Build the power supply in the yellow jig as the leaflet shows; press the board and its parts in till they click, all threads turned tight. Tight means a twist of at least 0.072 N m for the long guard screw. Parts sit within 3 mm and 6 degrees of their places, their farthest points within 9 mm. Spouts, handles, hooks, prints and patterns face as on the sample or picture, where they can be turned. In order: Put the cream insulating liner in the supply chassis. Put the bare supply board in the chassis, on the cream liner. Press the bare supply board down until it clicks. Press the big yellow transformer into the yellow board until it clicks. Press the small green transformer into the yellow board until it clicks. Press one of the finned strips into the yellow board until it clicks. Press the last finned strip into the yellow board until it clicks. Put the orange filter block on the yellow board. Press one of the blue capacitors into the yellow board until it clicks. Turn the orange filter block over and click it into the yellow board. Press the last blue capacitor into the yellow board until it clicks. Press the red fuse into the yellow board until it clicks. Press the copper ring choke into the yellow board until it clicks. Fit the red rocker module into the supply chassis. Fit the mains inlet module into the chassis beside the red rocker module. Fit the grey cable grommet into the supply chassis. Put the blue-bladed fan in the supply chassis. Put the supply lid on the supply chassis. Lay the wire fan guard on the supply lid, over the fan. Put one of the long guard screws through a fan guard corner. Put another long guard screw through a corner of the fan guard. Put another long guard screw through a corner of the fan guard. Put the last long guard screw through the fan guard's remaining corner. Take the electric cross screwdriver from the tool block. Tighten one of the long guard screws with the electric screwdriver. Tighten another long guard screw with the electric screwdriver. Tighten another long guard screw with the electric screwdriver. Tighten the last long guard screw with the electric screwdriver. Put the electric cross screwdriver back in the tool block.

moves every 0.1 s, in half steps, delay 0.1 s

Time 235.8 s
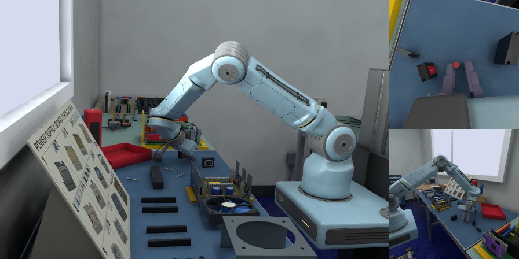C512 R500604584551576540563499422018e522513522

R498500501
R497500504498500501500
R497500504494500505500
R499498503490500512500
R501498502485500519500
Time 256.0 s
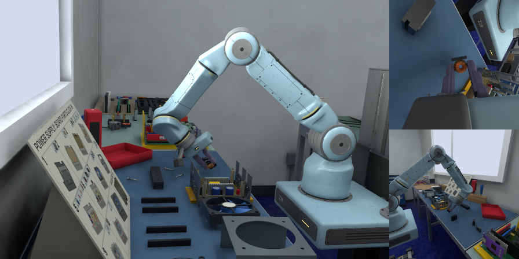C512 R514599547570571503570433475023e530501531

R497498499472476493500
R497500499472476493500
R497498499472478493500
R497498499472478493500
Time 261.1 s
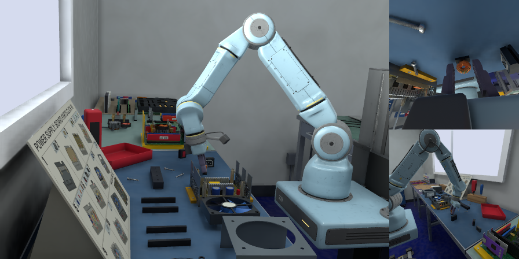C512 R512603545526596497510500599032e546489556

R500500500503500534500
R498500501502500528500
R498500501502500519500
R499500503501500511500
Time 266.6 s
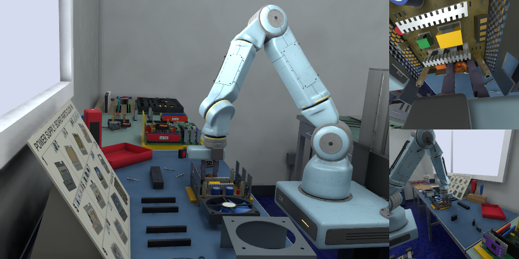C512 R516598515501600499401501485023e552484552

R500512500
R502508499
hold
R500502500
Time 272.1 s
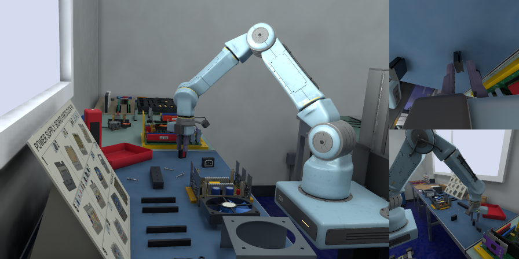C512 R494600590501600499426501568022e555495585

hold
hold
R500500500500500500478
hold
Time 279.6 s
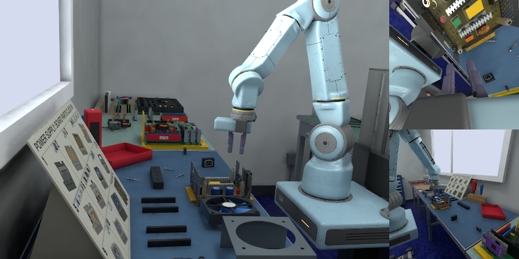C512 R534578516499600499402500522022e586469542

R478506560500536500500
R476512561501536497500e480506532
R475518559501536497500e471510536
R477524558500536500500e472510534
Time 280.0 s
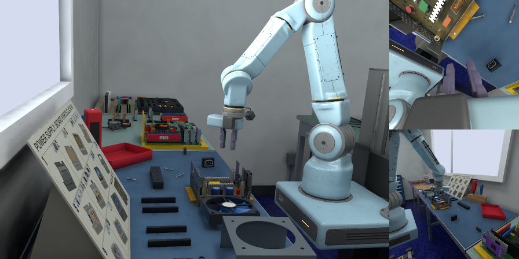C512 R528579531500600499414501551022e584469547

R478526560500536500500
R476526561500536500500
R476526561500536500500
R478526560502538499500
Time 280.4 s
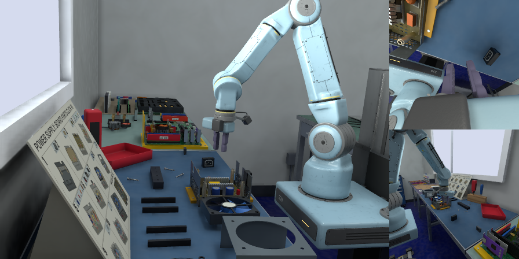C512 R524585544500600499431501573022e578472554

R478526560502536499500
R476526561500536500500
R478526560500536500500
R479522553502532499500
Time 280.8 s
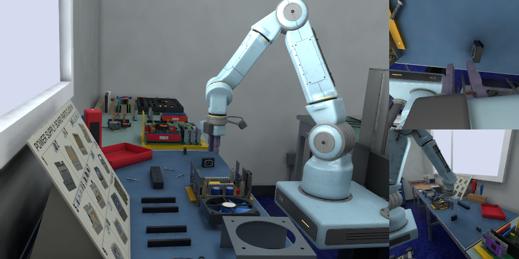C512 R520590556501600499451501587022e571476561

R483518542502526499500
R489514532501518502500
R494506516501510502500
R498502505
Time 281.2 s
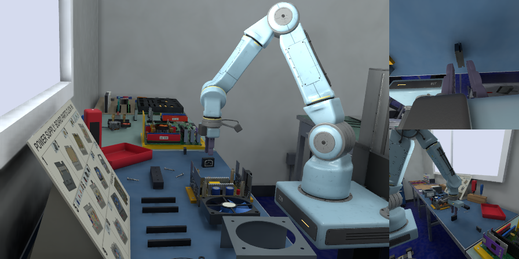C512 R516594566501600499470501595022e567479565

hold
R500500500
hold
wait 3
R500512500
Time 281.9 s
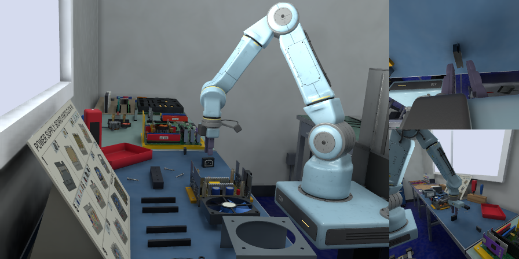C512 R516594566501600500471500596022e567479566

R500524500
R500526500
R500520500
R499510503
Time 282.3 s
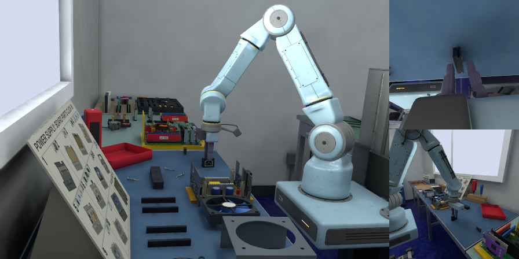C512 R516599566501600500471501596022e564481567

R498504505
hold
hold
R500498500500500500478
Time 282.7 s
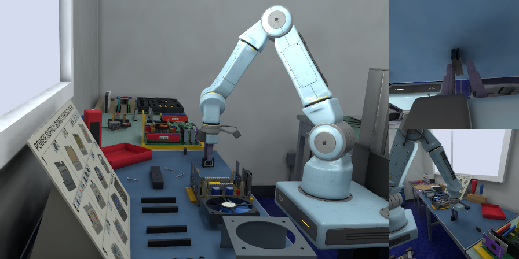C512 R516600567501600500471501596022e563482567

hold
R500500500
hold
hold
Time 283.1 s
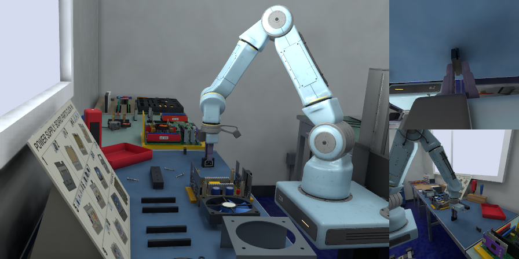C512 R516599567501600500471500596013e563482567

hold
hold
hold
R504484489500494500500
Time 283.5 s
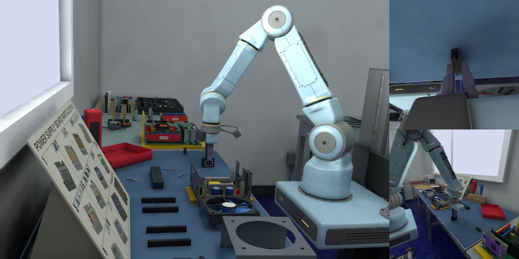C512 R516599567501600500471500596013e563482567

R507468479500486500500
R514462469500476500500
R517468463500470500500
R519472457500468500500
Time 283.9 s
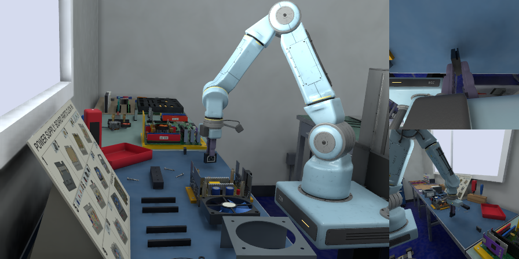C512 R517594563500600500461500592013e567478564

R519472453498464501500
R519474453498464501500
R520474455500464500500e530486483
R519474453500464500500
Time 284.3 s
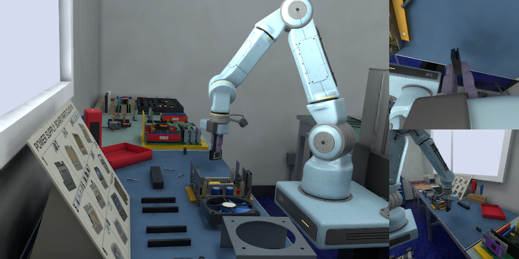C512 R522587552500600500436500577013e574474559

R519472453500464500500
R521474452500466500500
R520474455500466500500
R519472453500464500500
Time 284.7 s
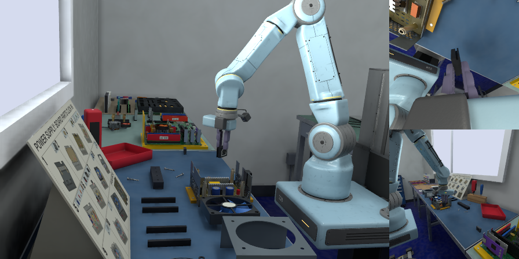C512 R526581541500600500418500557013e580471554

R519474453500464500500
R521478452498464501500
R520482455498464501500
R520486455500464500500
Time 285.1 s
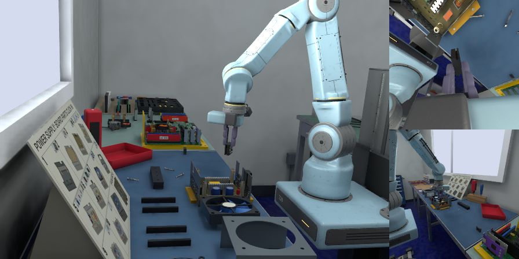C512 R530576531499600499406499533013e587469546

R519490453500464500500
R519496453500464500500
R518502455500466500500
R517504458500468500500
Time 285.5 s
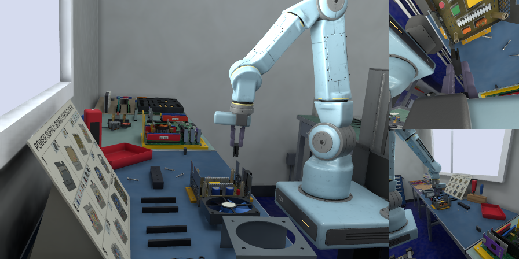C512 R534574521499600499400499506013e591467541

R517506461500472500500
R514510469501478502500
R509514478500482500500e482504513
R506510488e485504514
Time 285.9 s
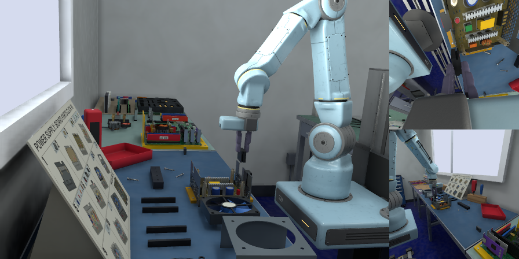C512 R537576513498600500401498486013e590468540

R501504497498498501500e494500505
Re500498500
hold
hold
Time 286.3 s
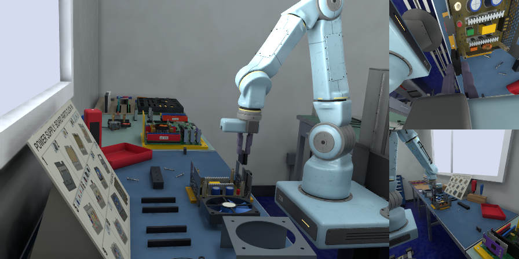C512 R538577513498600499401498484013e588468542

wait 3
R500508500
R500514500
R500516500
R500512500
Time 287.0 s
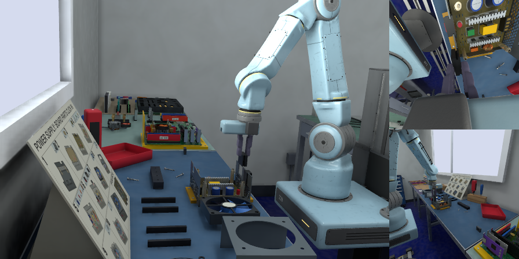C512 R538578513498600499401498484013e586468543

R500514500
R500518500500500500500
R500526500
R500530500
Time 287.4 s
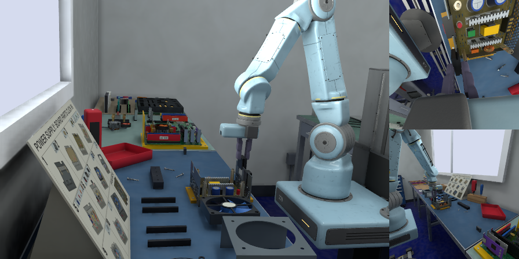C512 R538581513498600499401498484013e583469544

R500532500
R502528499
R500526500
R500524500
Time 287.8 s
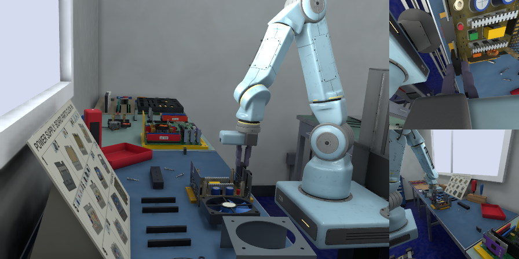C512 R538586513498600499401498484012e577471545

hold
R500522500
hold
hold
R500512500
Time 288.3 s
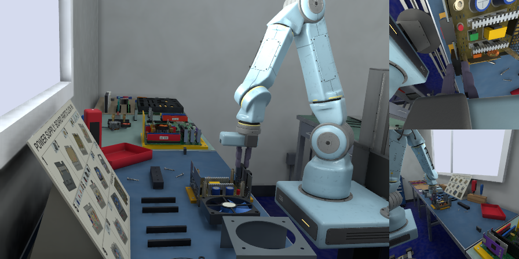C512 R538587513497600499401497484012e577471545

R502504499500500500510
R502502499500500500506
hold
hold
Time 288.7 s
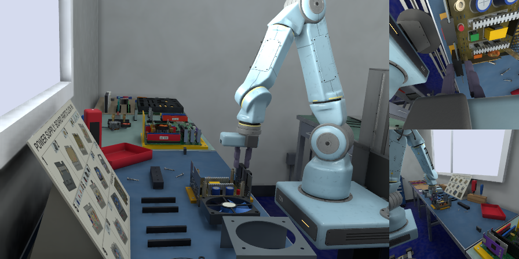C512 R538587512497600499401497484019e577471545

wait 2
R501500502
R504496503
R501476506
R494458516
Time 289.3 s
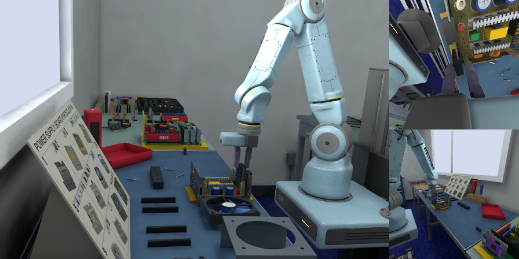C512 R538587513497600499401497484019e578471545

R484458536
R472472556
R463488576499502498500
R457498590
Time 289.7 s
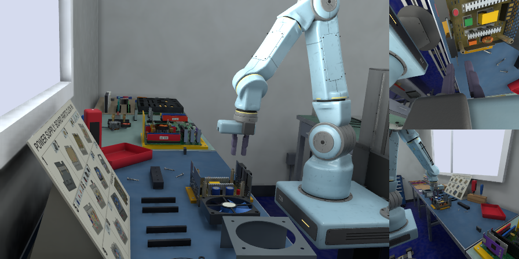C512 R535579520497600499401497484019e587468545

R456508597501502497500
R452514599502502499500e466520568
R453518596502502499500e467524569
R454518598
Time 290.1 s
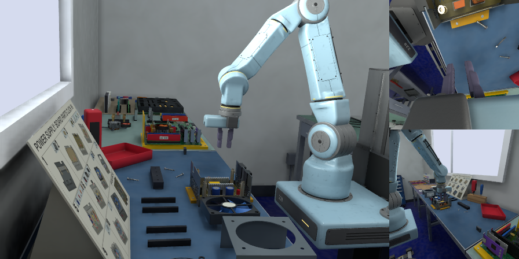C512 R526580540498600499401498486019e582471557

R454518598502502499500
R452516599
R454516598500502500500
R455518600500502500500
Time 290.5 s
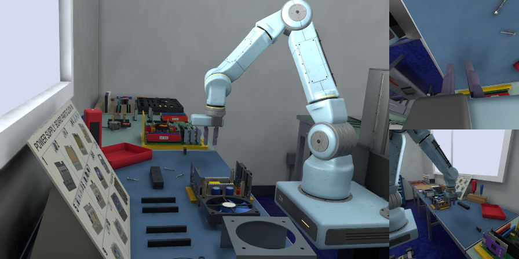C512 R516584561499600499401499487019e576477570

R455518595502502499500
R453516596502502499500
R453516596
R457516590500502500500
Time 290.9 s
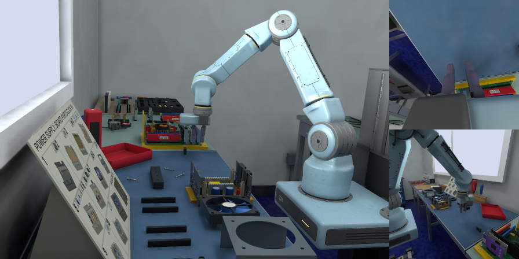C512 R507587583500600499401500488019e571485583

R461520581502502499500e475546550
R463524576e475548545
R472532558500502500500
R484532532
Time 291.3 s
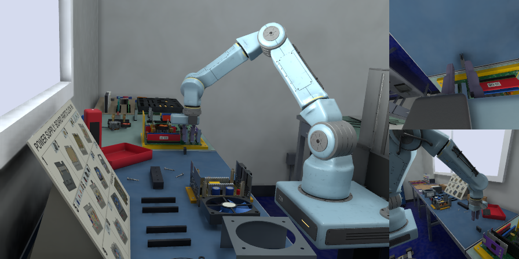C512 R499591599501600499401501489019e566495594

R493520512
R497508504
hold
R500500500
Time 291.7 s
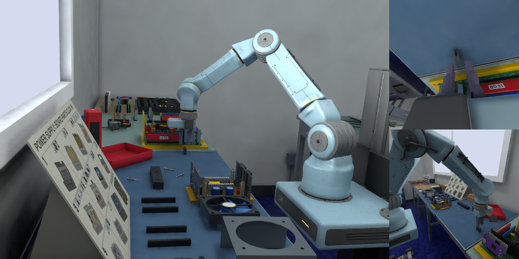C512 R496597606501600499400500490019e563499597

hold
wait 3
R500514500
R500528500
R500528500
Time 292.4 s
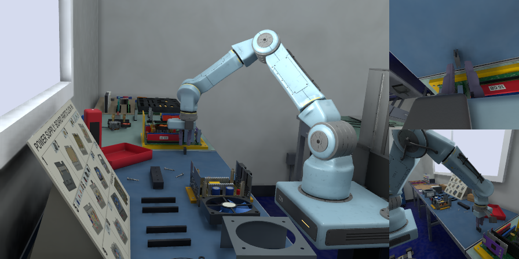C512 R496598606500600499400500490019e563500597

R500520500
R498510501
R496504500
hold
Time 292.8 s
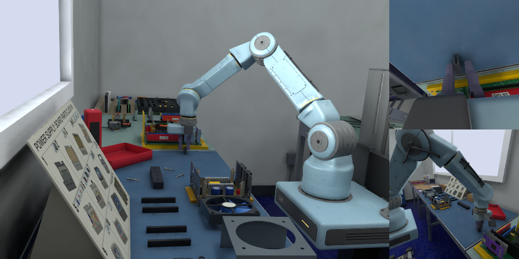C512 R496602606500600499400500490019e561502598

R497500499
R500500500500500500481
R500500500
hold
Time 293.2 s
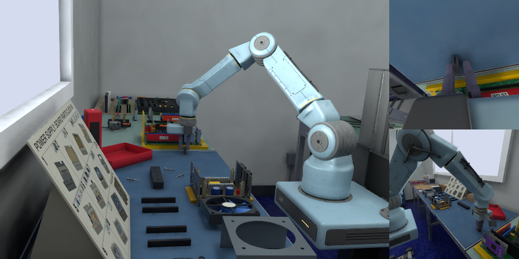C512 R496602606500600499400500490011e561502598

hold
hold
hold
hold
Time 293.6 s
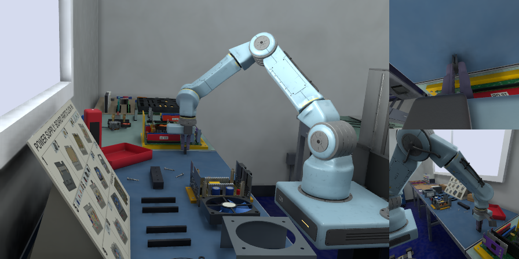C512 R496602606500600499400500490008e561502598

hold
R501476493
R501452484
R504442458
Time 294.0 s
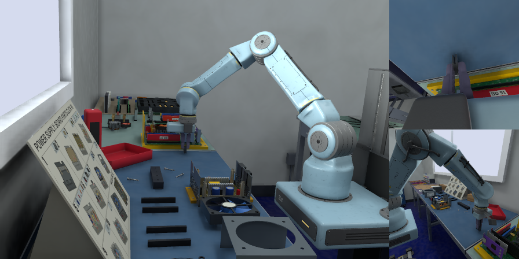C512 R496599605500600499400500490007e561501598

R505450433499498498500
R506462412
R509474404500498500500
R508480398
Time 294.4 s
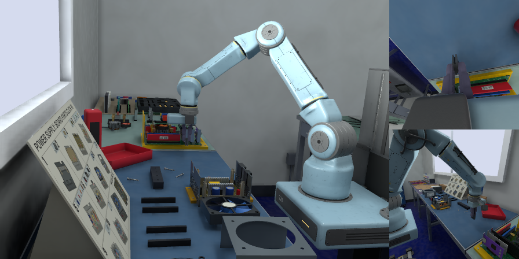C512 R497589590501600499401501489007e564493589

R509482395500498500500e499474456
R508484394
R510482397500498500500
R508482398
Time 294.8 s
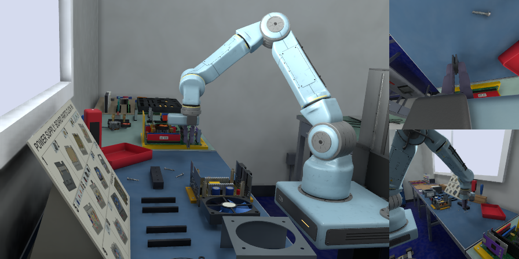C512 R498585567501600500401501488007e563487579

R508482398498498501500
R508482398
R510482393500498500500
R509482395
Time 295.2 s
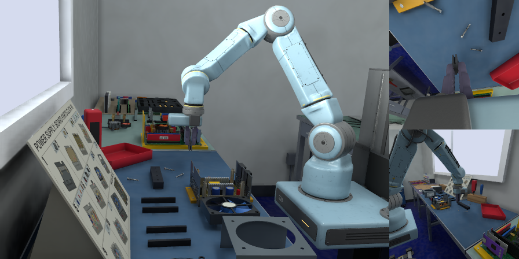C512 R500581545500600499401500487007e562482568

R508484398500498500500
R509486400e485498465
R508488407499498498500e484500468
R505492429e486502471
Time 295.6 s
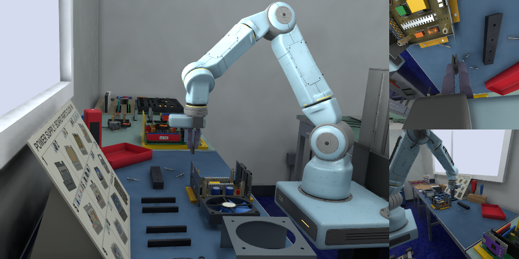C512 R501578523500600500401500485007e560481558

R504498445498498501500
R504502462
R504504471
R502510472
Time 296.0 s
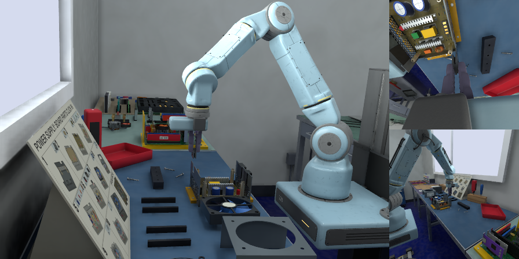C512 R502577512500600499401500484007e557481553

R500516473
R500512482
R501504493
hold
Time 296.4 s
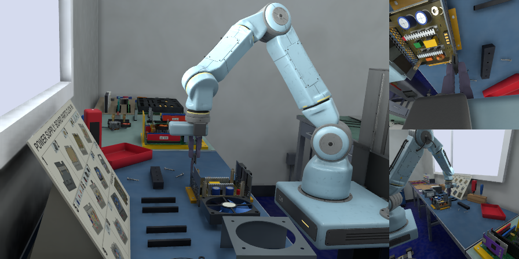C512 R502580507500600499401500484007e554482550

hold
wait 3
R499506503
R499514503
R500516500
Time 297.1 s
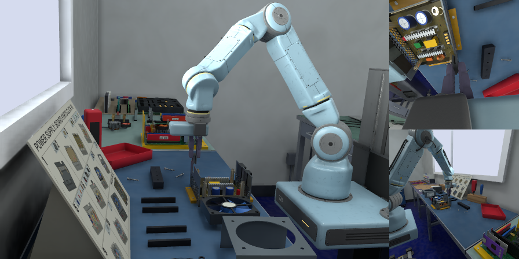C512 R502580508500600499401500484007e554482550

R502516499
R502518499
R500522500
R500526500
